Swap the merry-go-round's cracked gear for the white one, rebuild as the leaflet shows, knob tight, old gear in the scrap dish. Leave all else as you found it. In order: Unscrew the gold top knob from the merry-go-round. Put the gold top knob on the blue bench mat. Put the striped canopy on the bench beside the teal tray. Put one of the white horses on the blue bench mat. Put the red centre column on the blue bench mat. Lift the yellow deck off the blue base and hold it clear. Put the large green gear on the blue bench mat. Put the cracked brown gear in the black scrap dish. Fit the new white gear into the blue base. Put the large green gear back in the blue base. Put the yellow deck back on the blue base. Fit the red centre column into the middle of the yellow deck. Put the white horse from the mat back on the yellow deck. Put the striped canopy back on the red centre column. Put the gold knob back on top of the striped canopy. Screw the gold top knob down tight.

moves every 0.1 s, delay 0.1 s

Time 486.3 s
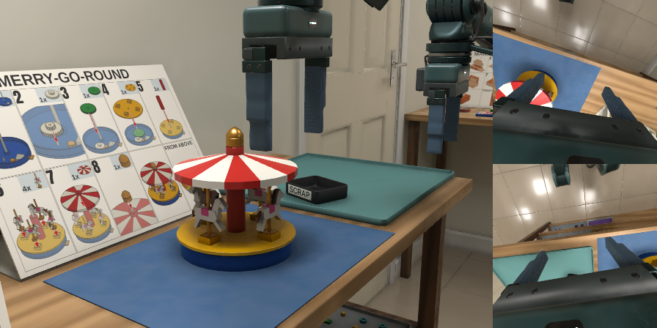C513 R579540453499600500448499415110e635502501 L512523382499600500448500414110e539481313

hold
R500498500 L500498500
R500492500e500492500 L500492500e500492500
R500484500e500484500 L500484500e500483500
R500477500e500478500 L500477500e500478500
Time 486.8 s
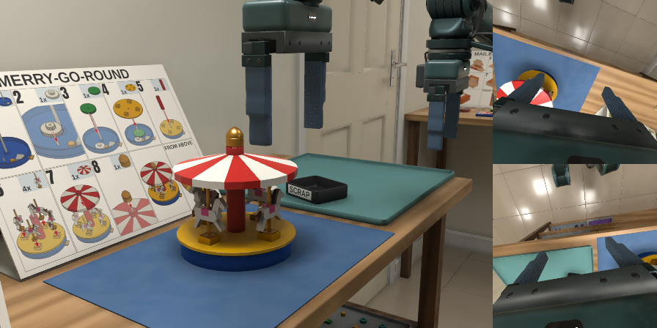C513 R579537453499600500448499415110e634501501 L512521382500600500448500414110e539479313

R500473500e499476500 L500473500e500477501
R500473500e499475500 L500473500e500476501
R500475500e500476500 L500475500e500476500
R500478500e500477500 L500478500e500477500
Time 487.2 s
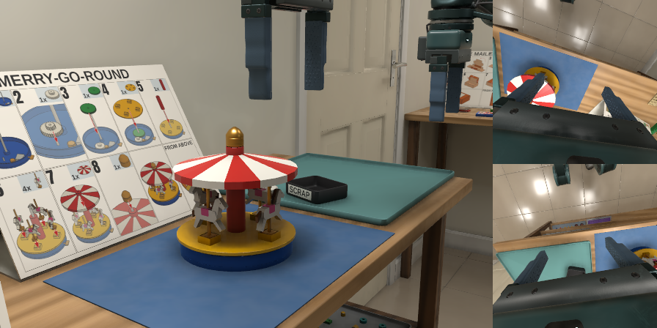C513 R579526453499600500448499415110e634491501 L512510382499600500448500414110e539470313

R500478500e500478500 L500478500e500478500
R500478500e500478500 L500478500e500478500
R500479500e500478500 L500479500e500478500
R500484500e501480500 L500483500e500480499
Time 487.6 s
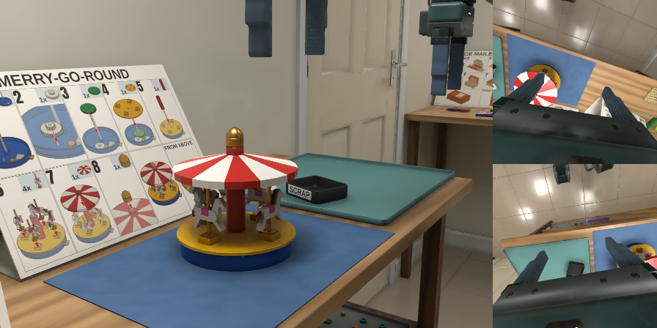C513 R579517453499600500448499415110e634481501 L512500382499600500448500414110e539460313

R500490500e501486501 L500490500e500485499
hold
hold
hold
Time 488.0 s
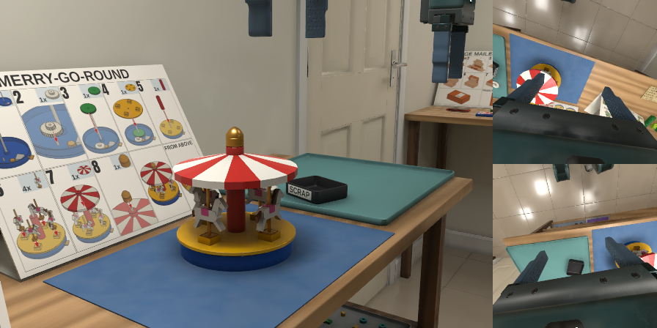C513 R579514453499600500448499415110e635475501 L512497382499600500448500414110e539454313

hold
hold
B501502500
B505506498
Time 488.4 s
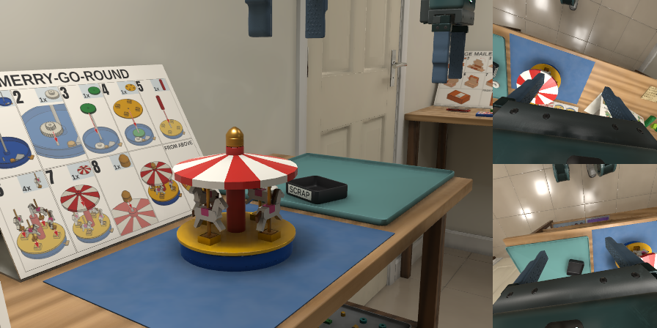C513 R579514453499600500448499415110e635476501 L512497382499600500448500414110e539454313

B511512496
B517519494
B522526492
B526530490
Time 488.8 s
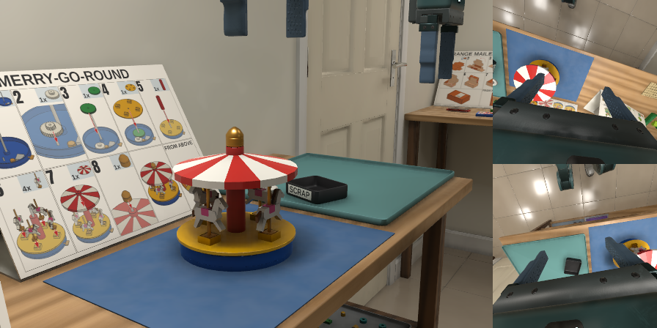C513 R573513452499600499447499415110e630476500 L505497382499600500447499415110e533454312

B529533489
B530535489
B530535489
B529534489
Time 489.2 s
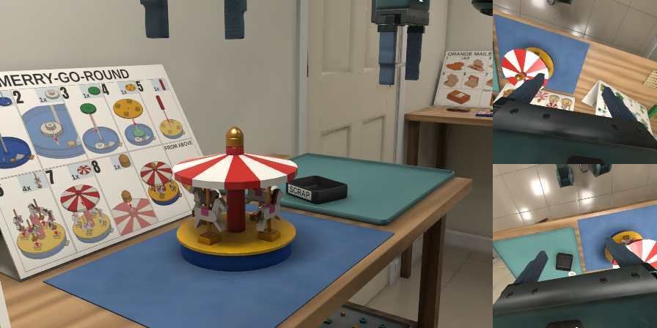C513 R557514449499600500444499417110e617476495 L487497381499600500445500417110e514454310

B528532490
B524528491
B521524493
B515518495
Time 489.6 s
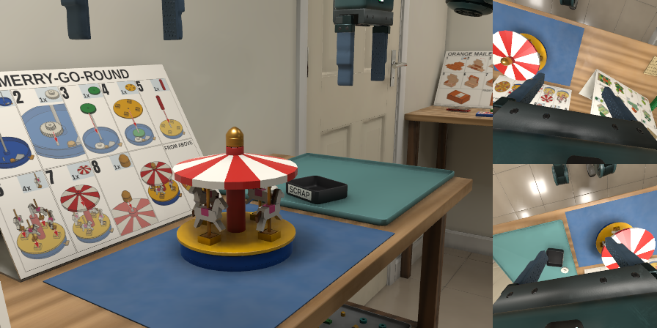C513 R543514446499600500442499419110e603476490 L471497380500600500442500418110e495454309

B510512496
hold
hold
hold
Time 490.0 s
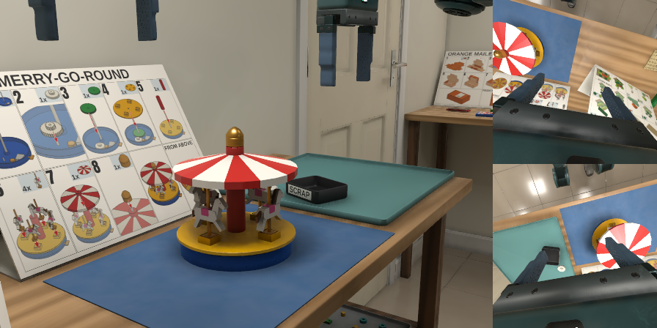C513 R538514445499600500441499419110e598476488 L465497380500600500441500419110e487454308

R502505512500500500460e511495504 L503502506500504500460 B501501500
R502512526500500500460e520496507 L506505512500509500460
R504518541500500500460e527502509 L510507519500514500460
R506521548500500500460 L514508523500517500460
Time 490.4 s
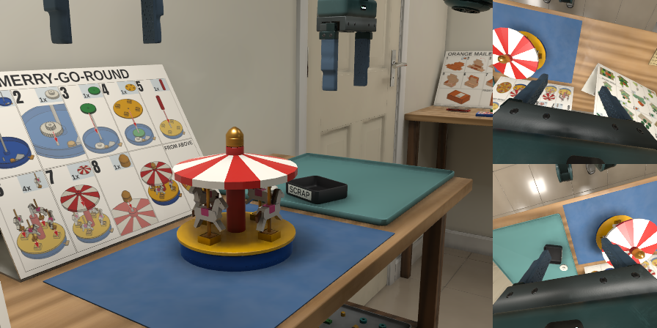C513 R539517452499600500441499419092e602474490 L467498384500600500435500424093e487454310

R507522552500500500460 L515509525500519500460
R506522552500500500465 L514510526500519500462
R505521547 L514510526500519500500
R505517539 L514509526500519500500
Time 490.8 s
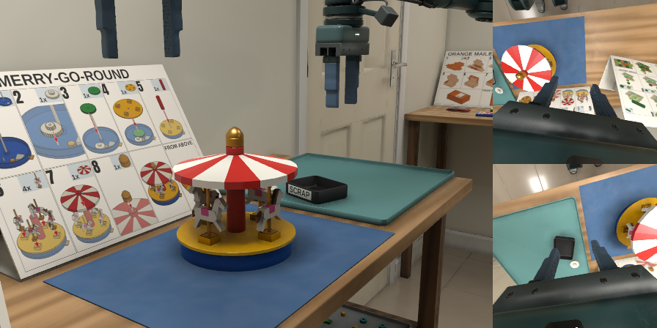C513 R542526474499600499441499419056e613479493 L473502394499600500417499445057e485455318

R504512528 L514509526500519500500
R503508519 L514509526500519500500
R501504510 L514509525500519500500e502501523
R500501504 L514509525501519500500e503500523
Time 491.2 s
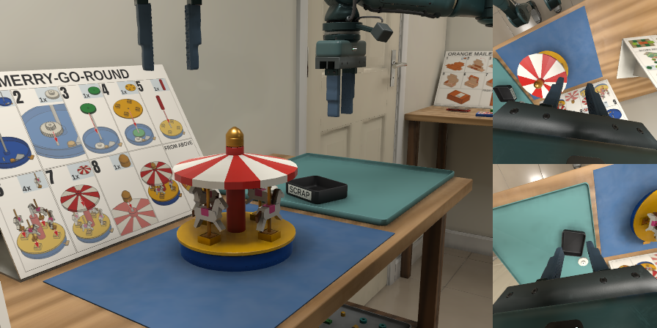C513 R543531485499600500441499419044e617481494 L479506405500600499405499470041e485456329

L514509526501519500500
L514509526500519500500
R499500500500500499500 L514509526500519500500
L514509526500519500500
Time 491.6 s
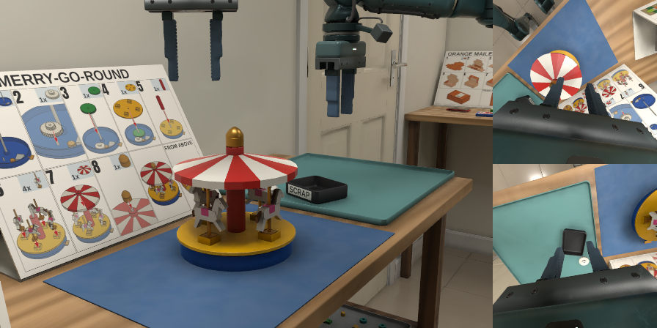C513 R543531485499600500441500419044e618481494 L485510416500600500400500497041e486457339

L514510525500519500500
L513509524500518500500
L512508521500516500500
L510506518501513500500
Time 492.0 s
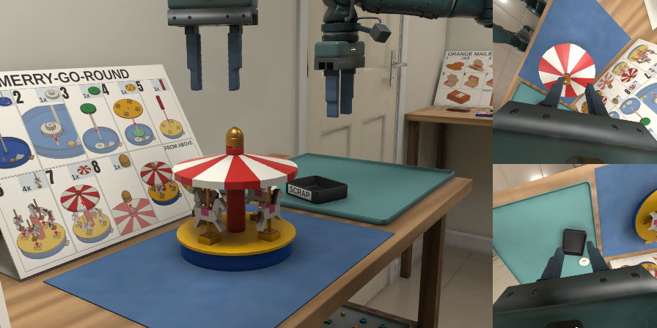C513 R543531485500600500441500419044e617481493 L491514426500600499403500524041e488460350

L507504512501509500500e504501511
L504502508500506500500e504498507
L502501504
hold
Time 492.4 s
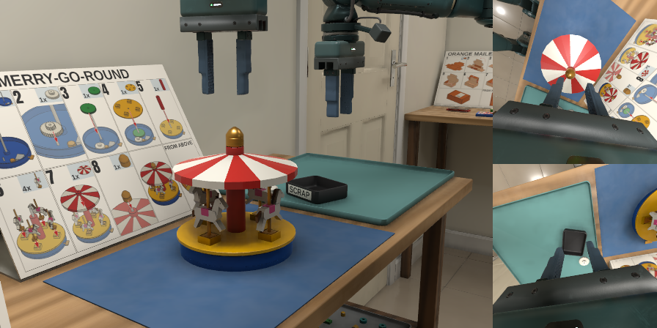C513 R543531485500600500441500419044e617481493 L494516431500600500407500536041e490461355

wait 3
R501500500
hold
R501500500
hold
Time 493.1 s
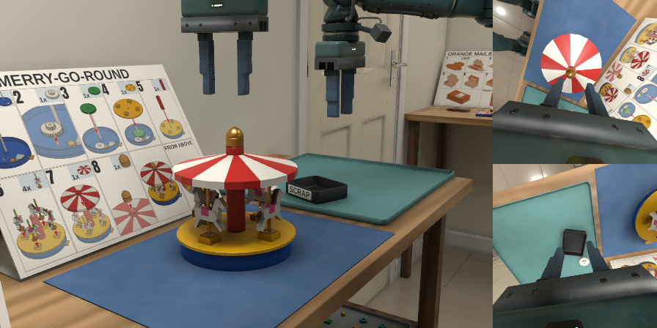C513 R543531485500600500441500419044e617481493 L494516431500600500407500536041e490461356

hold
L504511500
L508523500501502500500
L507532500500508500500
L504534500500515501500
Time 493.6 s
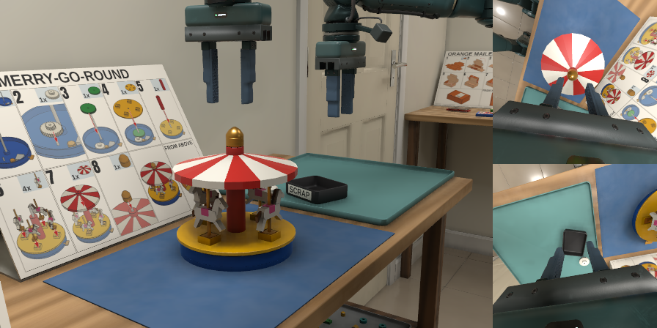C513 R543531485500600500441500419044e617481493 L496520431500600500407500537041e490463356

L502529500500518500500
L501520500500518500500
L499510500500512500500e500503501
L500504500
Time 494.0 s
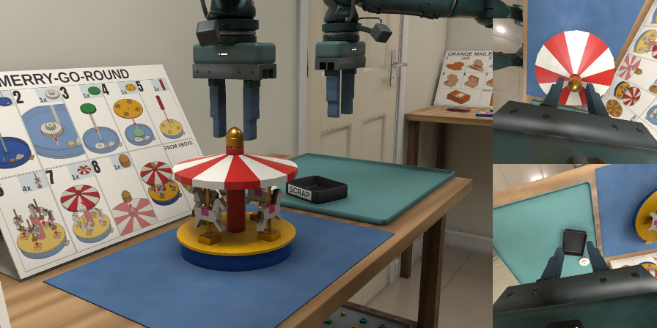C513 R543531485500600500441500419044e617481493 L497532431499600500418500557041e489470356

hold
hold
hold
L500500500500500500460
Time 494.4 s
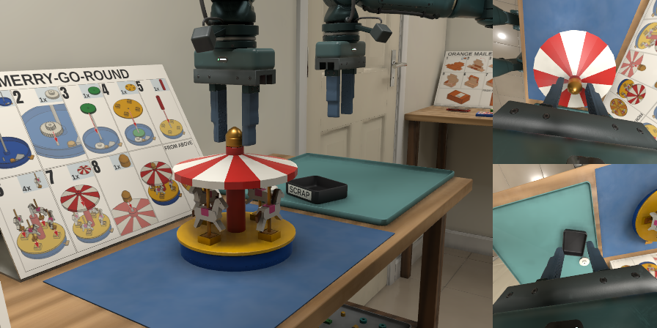C513 R543531485500600500441500419044e617481493 L497533431499600500421500561041e489469356

L500500500500500500460
L500500500500500500464
hold
hold
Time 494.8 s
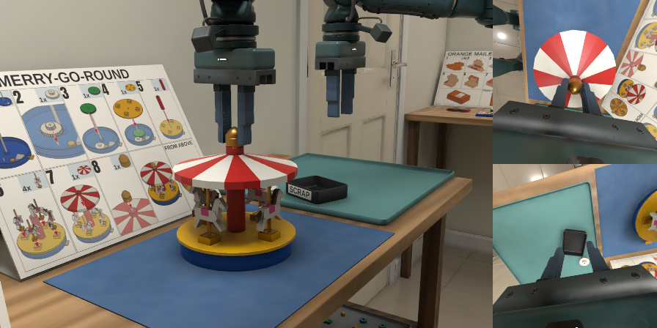C513 R543531485500600500441500419044e617481493 L497533431499600500421500561025e489470356

hold
L500500500500496500500
L500501500500491500500
L499502500500481500500
L499502500500469500500
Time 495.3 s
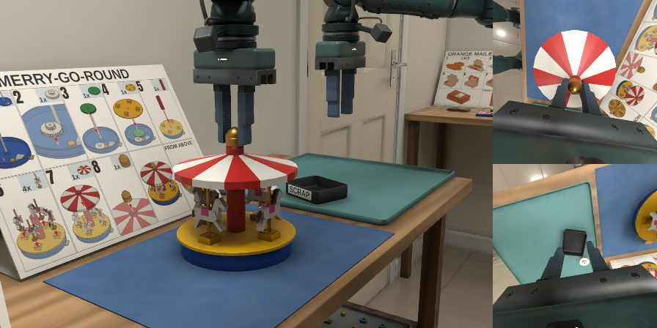C513 R543531485500600500441500419044e617481493 L497533431499600500418500557025e489470356

L500503500501457500500e500497500
L500503500501449500500
L500503500500446500500
L500503500500447500500e501496500
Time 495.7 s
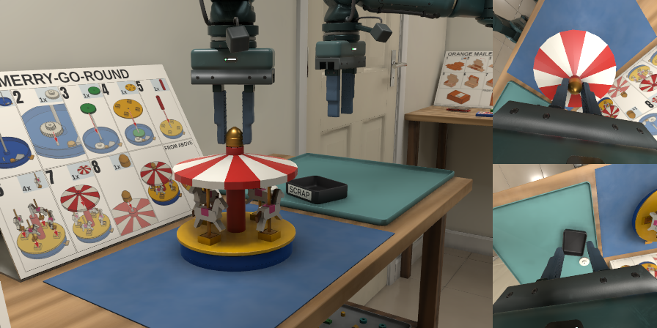C513 R543531485500600500441500419044e617481493 L497533431500600500400500503025e489468356

L500503500500448500500
L500503500500449500500
L500502500500450500500e501496500
L500502500500450500500
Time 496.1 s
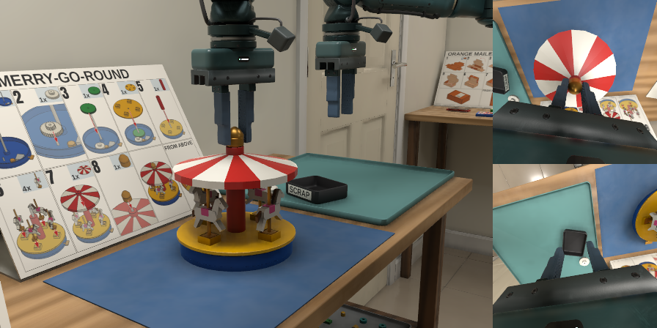C513 R543531485500600500441500419044e617481493 L497533431499600500425500434025e489467356

L500502500500450500500
L500502500500450500500e502494502
L500502501500450500500
L500502501500449500500
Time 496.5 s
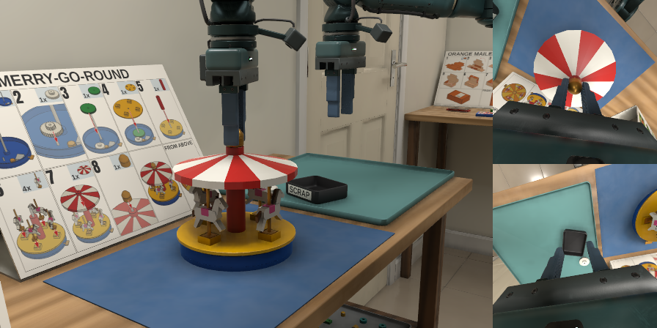C513 R543531485500600500441500419044e617481493 L497533431500600500485500401025e490465357

L500502500500449500500e502494501
L500502500500449500500
L499502500500450500500
L499502501500449500500
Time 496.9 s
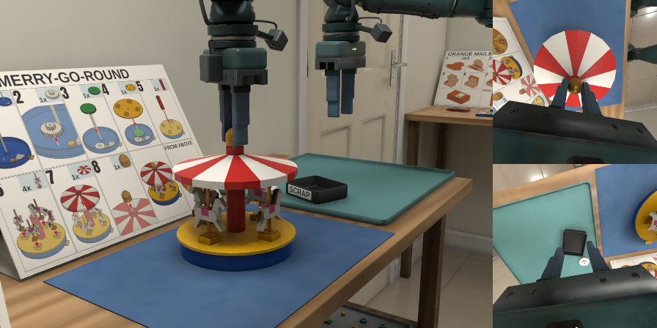C513 R543531485500600500441500419044e617481493 L497533431500600500555500416025e491462357

L499502501500460501500e503494503
L499502501500480501500
L499502500500494500510
L499502500500499500509
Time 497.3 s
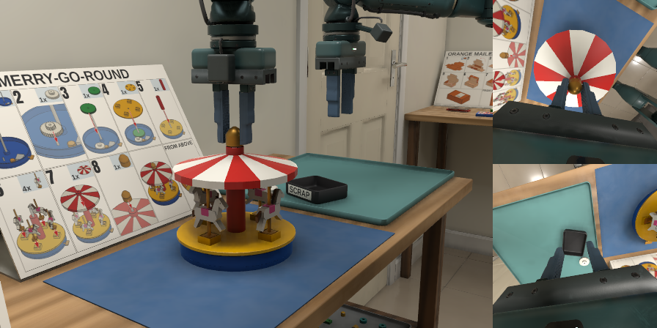C513 R543531485500600500441500419044e617481493 L497533431500600500590500456025e492460358

hold
hold
L500499500500512500500
L500499500500533500500
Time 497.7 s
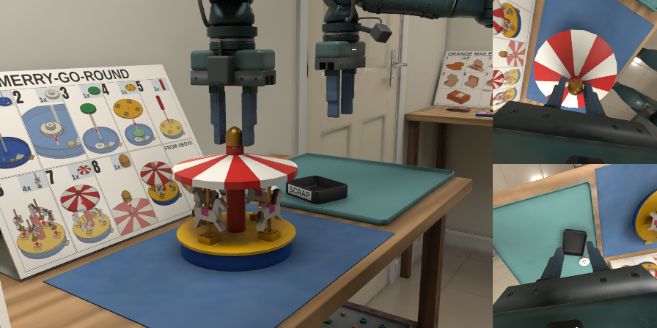C513 R543531485500600500441500419044e617481493 L497533431500600500590500457034e492461358

L500499500500549500500e498505498
L500499500500554500500
L500499500500555500500
L500500500500554500500e498505499
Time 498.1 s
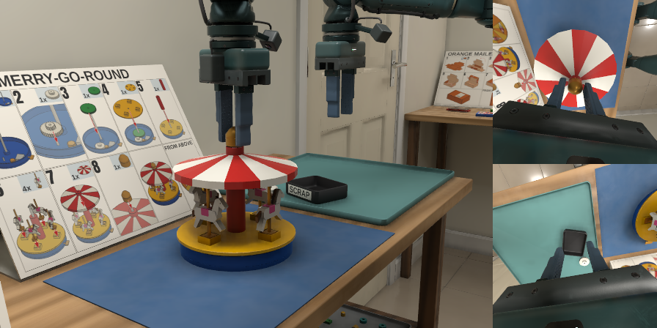C513 R543531485500600500441500419044e617482493 L497533432499600500550500413034e491463357

L500500500500554500500
L500500500500555500500
L500501500500555500500e499504500
L500501500500554500500
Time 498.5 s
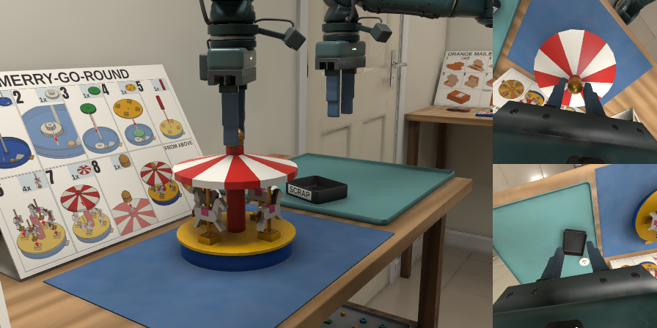C513 R543531485500600500441500419044e617481493 L497533431499600500473500404034e490466357

L501500500499555500500
L500500500499555500500
L500500500500554500500e499503499
L500500500500555500500
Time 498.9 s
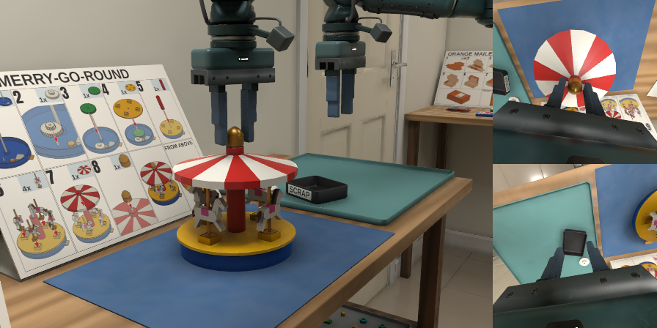C513 R543531485500600500441500419044e617481493 L497533431499600500413499451034e489468357

L500500500500555500500
L500500500499554500500e500503501
L500500500499555500500
L500500500500555500500
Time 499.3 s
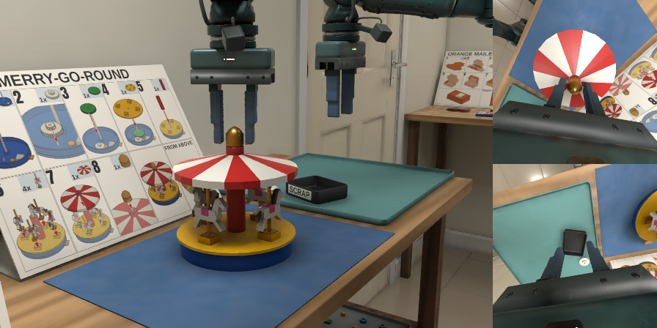C513 R543531485500600500441500419044e617481493 L497533431500600500402500519034e489469356

L500500500500555500500e499504498
L500500500500554500500
L500500501500555500500e500501500
L500500500500555500500
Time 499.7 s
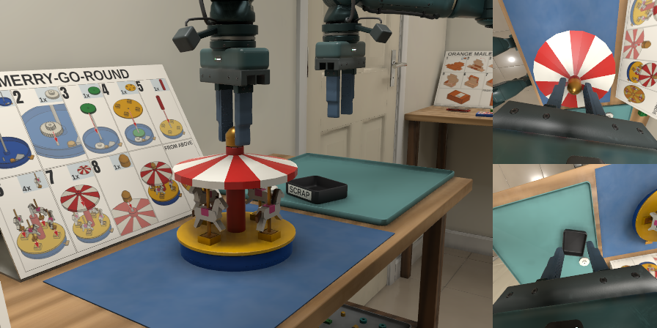C513 R543531485500600500441500419044e617482493 L497533431499600500453500588034e489471356

L500500500500555500500
L500500500500555500500e500501501
L500500500500555500500
L500500500500555500500
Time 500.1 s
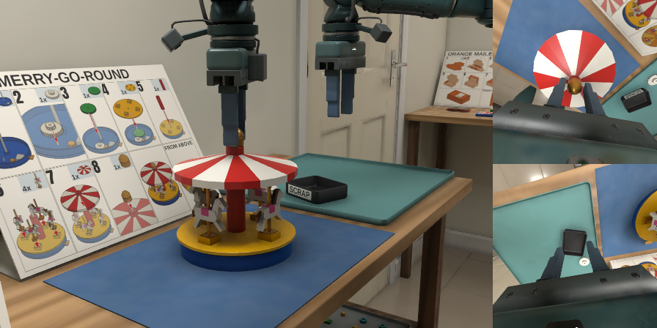C513 R543531485500600500441500419044e617481493 L497533431500600500520500598034e489472356

L500500500500555500500
L499500500500555500500e500500500
L500500500500543500500
L500500500500522500500
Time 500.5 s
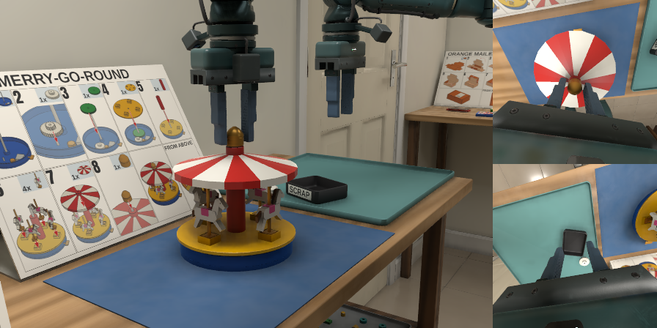C513 R543531485500600500441500419044e617481493 L497533431500600500589500546034e488473356

hold
L500500500
hold
hold
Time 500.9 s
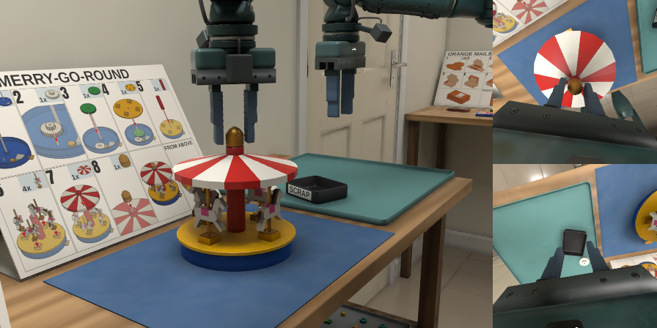C513 R543531485500600500441500419044e617481493 L497533431500600500596500528034e488473356

hold
L501500500
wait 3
L501500500
L502500500500500500466
hold
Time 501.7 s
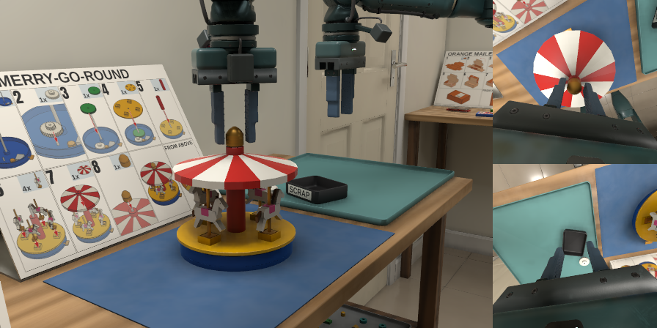C513 R543531485500600500441500419044e617481493 L497533431500600500596500528034e488473356

hold
hold
L502500501500497500500
L502501501500478500500
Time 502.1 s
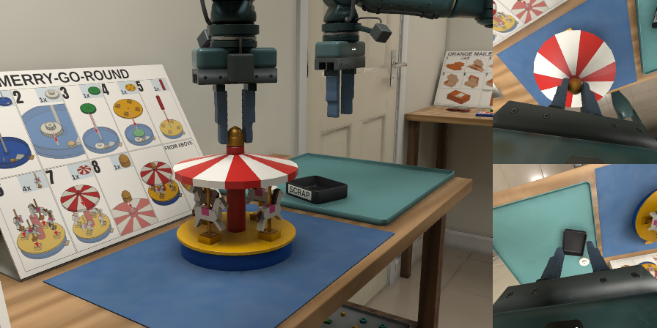C513 R543531485500600500441500419044e617481493 L497533431500600500596500528025e488473356

L502502500500458500500
L501502500500447500500e500499500
L501502500500445500500
L502502501500445500500e501496500
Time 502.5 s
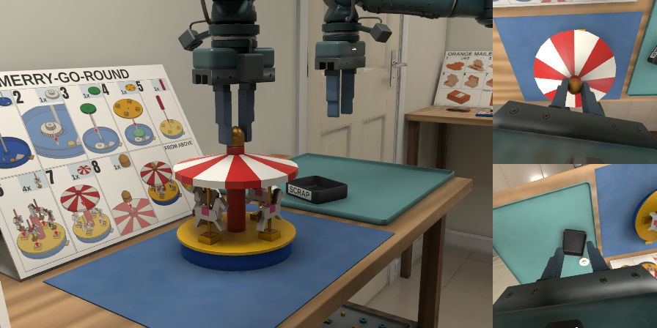C513 R543531485500600500441500419044e617481493 L497533431499600500571500571025e488473356

L502502501500445500500
L502502501500445500500
L502502501500445500500e501497501
L502502501500444500500
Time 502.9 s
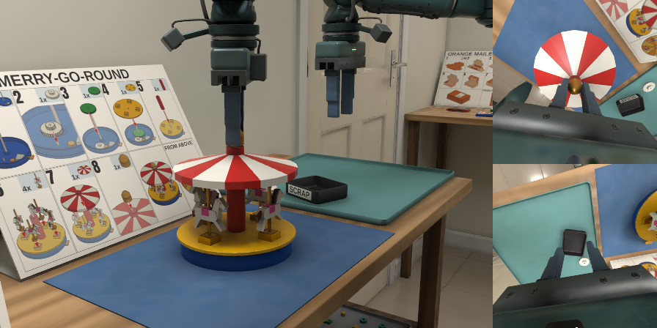C513 R543531485500600500441500419044e617481493 L497533431499600500501500600025e489472356

L502502501500445500500
L502502501501445500500e501495501
L502502501501444500500
L502502501501444500500
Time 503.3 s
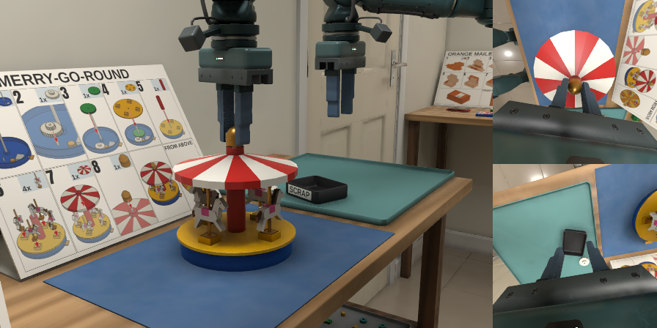C513 R543531485500600500441500419044e617481493 L497533431499600500429499570025e489470356

L502502501501445500500
L502502501501445500500e501496501
L502502501501445500500
L502502501501444500500
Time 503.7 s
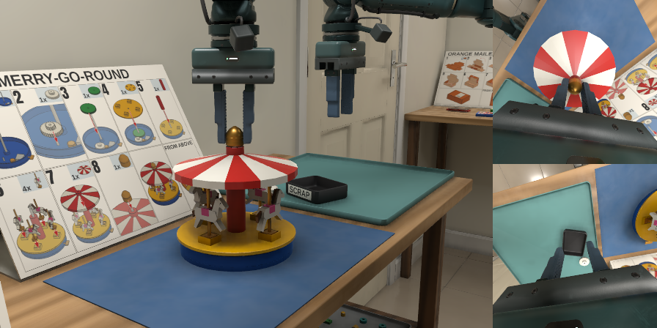C513 R543531485500600500441500419044e617481493 L497533431499600500400499499025e489469356

L502502501501444500500e501495500
L502502501500444500500
L502502501500445499500
L502502501501444499500e501495500
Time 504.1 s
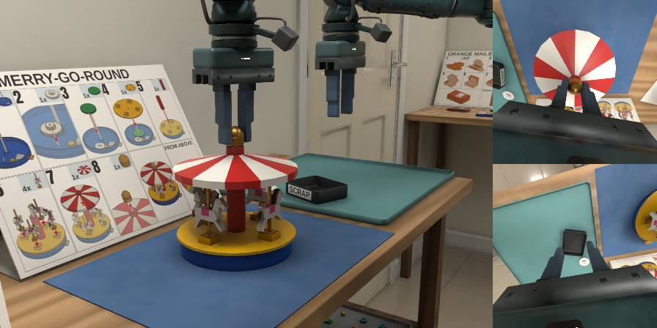C513 R543531485500600500441500419044e617481493 L497533431499600500431499428025e490467357

L502502501501445500500
L502502501500445500500
L502502501501445500500e502494501
L502502501501444500500
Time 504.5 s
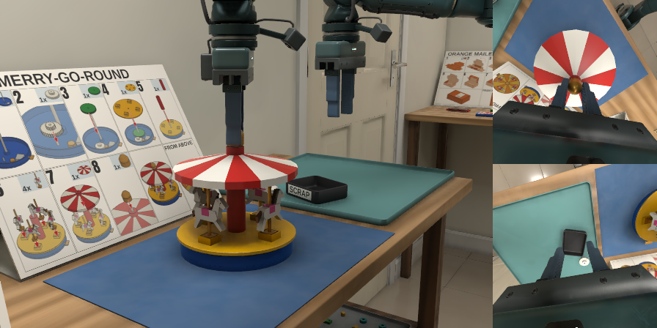C513 R543531485500600500441500419044e617481493 L497533431499600500503500400025e490465357

L502502501501445500500
L502502501501445500500e502494501
L502502501501449500500
L502502501500467500500
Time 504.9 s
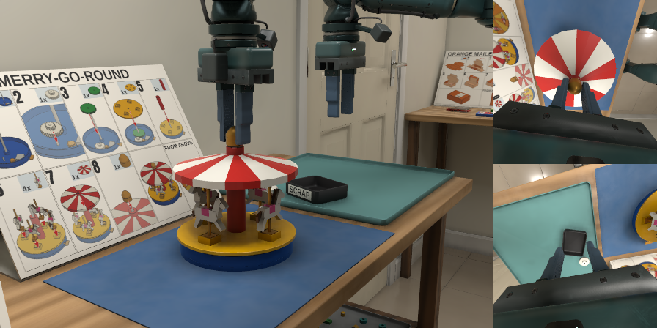C513 R543531485500600500441500419044e617481493 L497533431499600500574501432025e491462358

L502502501500486500510
L502502500501497500509
hold
hold
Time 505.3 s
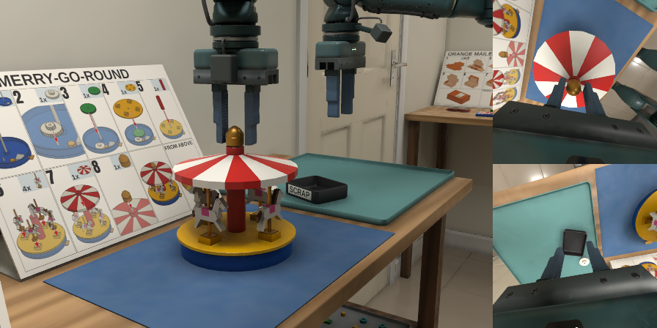C513 R543531485500600500441500419044e617481494 L497533432499600500590501457034e491461358

L499500500500504500500
L500499501500522500500
L500498501499542500500e499504499
L500498500499552500500
